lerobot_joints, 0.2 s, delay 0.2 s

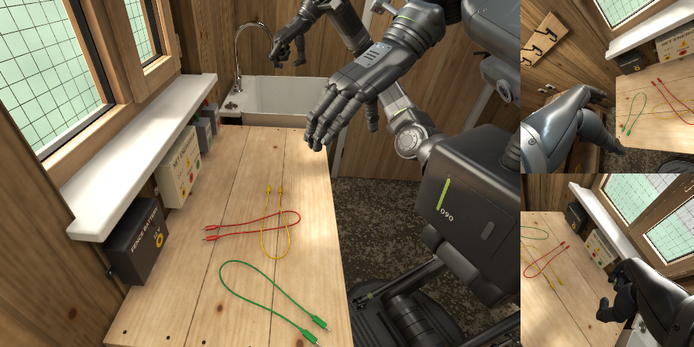R joints 30 112 24 85 111 -97 4, 351 -511 392, 0 0 -100, 100 0 0, 20, tips 17 22 107, 17 70 108, 6 44 74, -10 40 66, -21 39 60. L joints 153 1 -87 70 104 -99 70, 429 -81 422, 0 0 -100, -100 0 0, 96, tips 15 12 123, 21 -106 124, 4 -106 125, -13 -107 122, -28 -104 102. Torso joints 173. Base. Camera 676 249 641, -23 -75 -62, -95 30 -1
{"right_j1.pos": 30.0, "right_j2.pos": 112.1, "right_j3.pos": 24.1, "right_j4.pos": 84.5, "right_j5.pos": 110.6, "right_j6.pos": -97.3, "right_j7.pos": 3.7, "right_grip.pos": 21, "right_thumb_x.pos": 16.8, "right_thumb_y.pos": 22.0, "right_thumb_z.pos": 106.8, "right_index_x.pos": 17.3, "right_index_y.pos": 69.6, "right_index_z.pos": 108.1, "right_middle_x.pos": 5.9, "right_middle_y.pos": 43.8, "right_middle_z.pos": 74.4, "right_ring_x.pos": -10.0, "right_ring_y.pos": 40.3, "right_ring_z.pos": 66.1, "right_little_x.pos": -21.1, "right_little_y.pos": 39.1, "right_little_z.pos": 60.0, "left_j1.pos": 152.9, "left_j2.pos": 1.3, "left_j3.pos": -86.6, "left_j4.pos": 69.6, "left_j5.pos": 103.6, "left_j6.pos": -98.8, "left_j7.pos": 69.9, "left_grip.pos": 100, "left_thumb_x.pos": 15.1, "left_thumb_y.pos": 12.0, "left_thumb_z.pos": 123.1, "left_index_x.pos": 21.1, "left_index_y.pos": -105.7, "left_index_z.pos": 124.2, "left_middle_x.pos": 4.0, "left_middle_y.pos": -106.2, "left_middle_z.pos": 125.3, "left_ring_x.pos": -12.5, "left_ring_y.pos": -106.9, "left_ring_z.pos": 121.5, "left_little_x.pos": -28.1, "left_little_y.pos": -104.4, "left_little_z.pos": 102.2, "t1.pos": 172.9, "forward.pos": 0.0, "left.pos": 0.0, "turn_left.pos": 0.0}

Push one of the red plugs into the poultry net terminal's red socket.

{"right_j1.pos": 31.2, "right_j2.pos": 110.5, "right_j3.pos": 22.8, "right_j4.pos": 84.7, "right_j5.pos": 109.4, "right_j6.pos": -97.6, "right_j7.pos": 6.1, "right_grip.pos": 16, "right_thumb_x.pos": 16.8, "right_thumb_y.pos": 26.2, "right_thumb_z.pos": 106.9, "right_index_x.pos": 17.2, "right_index_y.pos": 66.3, "right_index_z.pos": 108.0, "right_middle_x.pos": 5.9, "right_middle_y.pos": 43.8, "right_middle_z.pos": 74.3, "right_ring_x.pos": -10.1, "right_ring_y.pos": 40.4, "right_ring_z.pos": 65.8, "right_little_x.pos": -21.4, "right_little_y.pos": 39.2, "right_little_z.pos": 60.2, "left_j1.pos": 152.9, "left_j2.pos": 1.2, "left_j3.pos": -86.6, "left_j4.pos": 69.5, "left_j5.pos": 103.6, "left_j6.pos": -98.8, "left_j7.pos": 69.9, "left_grip.pos": 100, "left_thumb_x.pos": 15.1, "left_thumb_y.pos": 12.0, "left_thumb_z.pos": 123.1, "left_index_x.pos": 21.1, "left_index_y.pos": -105.7, "left_index_z.pos": 124.2, "left_middle_x.pos": 4.0, "left_middle_y.pos": -106.2, "left_middle_z.pos": 125.3, "left_ring_x.pos": -12.5, "left_ring_y.pos": -106.9, "left_ring_z.pos": 121.5, "left_little_x.pos": -28.1, "left_little_y.pos": -104.4, "left_little_z.pos": 102.2, "t1.pos": 172.9, "forward.pos": 0.0, "left.pos": 0.0, "turn_left.pos": 0.0}
